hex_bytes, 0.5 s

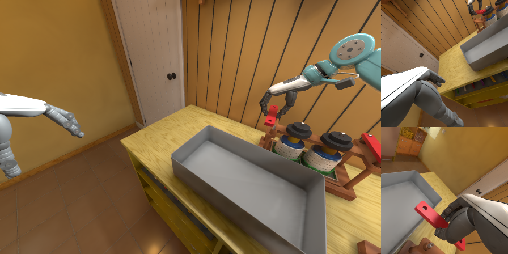R 295 231 402, 0 100 0, -83 0 56, 21, tips 14 27 124, 20 63 125, 4 64 126. L -281 182 180, 0 100 1, -32 1 -95, 94, tips 15 8 124, 21 -101 126, 4 -101 126. Base. Head -8 36. Camera 485, 0 59 81, 100 0 0

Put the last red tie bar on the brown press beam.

4C37039387D87FC7E2EF7800800800800800800800800800800800800800800800057800800800800800800800800800803803801800800
